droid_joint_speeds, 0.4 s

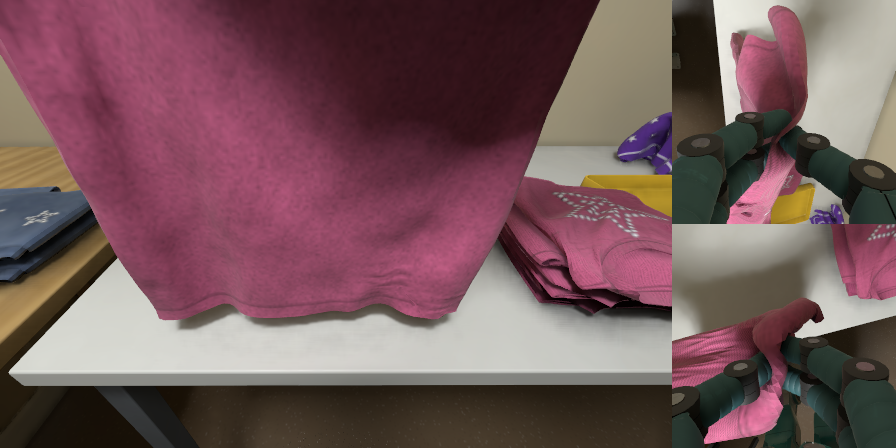R joints 166 69 -135 132 121 -49 173, 354 -142 333, 30 13 -95, -23 -95 -21, 0, tips 0 -12 143, 12 0 145, -12 0 146. L joints 150 79 -102 122 -59 75 68, 361 150 418, 32 -13 -94, 95 2 32, 0, tips 0 5 145, 12 -3 147, -12 -3 147. Torso joints 482. Base. Head 0 34. Camera 197 0 255, 83 0 -56, 0 -100 0

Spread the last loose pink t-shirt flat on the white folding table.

[-0.07, -0.12, -0.12, 0.03, -0.14, 0.23, 0.00, 1.00, 0.000, 0.000, 0.000, 0.000, 0.000, 0.000, 0.000, 0.000, 0.000, -0.10, -0.02, -0.06, 0.05, -0.13, -0.14, 0.02, 1.00, 0.000, 0.000, 0.000, 0.000, 0.000, 0.000, 0.000, 0.000, 0.000, -0.002, 0.000, 0.000, 0.000, 0.00, 0.00]
